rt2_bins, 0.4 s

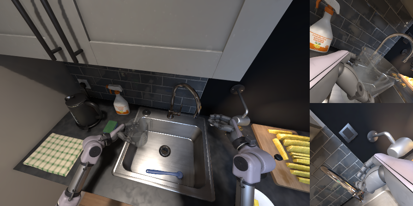R 624 -193 1154, 44 88 -20, 89 -45 0, 10, tips 15 34 124, 22 60 126, 5 59 125, -12 60 122, -31 61 109. L 530 191 1029, 12 -92 -37, -99 -13 -1, 96, tips 15 9 123, 26 -110 122, 5 -107 126, -16 -103 122, -39 -98 105. Base. Head 12 46. Camera 239 17 1615, 68 14 -72, 21 -98 0

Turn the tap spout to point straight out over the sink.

0 175 150 122 128 128 132 228 128 128 128 128 128 128 128 128 128 128 128 128 128 128 128 128 128 128 128 128 128 24 129 128 128 128 129 128 128 128 128 128 128 128 128 128 128 128 128 128 128 128
